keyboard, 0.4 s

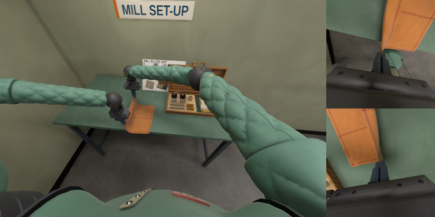R -236 601 685, -1 99 -14, -99 0 10, 2. L -264 612 428, 0 100 -1, 99 0 -11, 3. Base. Head 3 47. Camera 1585, 0 74 67, 100 0 0

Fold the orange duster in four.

R> d1 f1 z2 L> d2 f1 x2
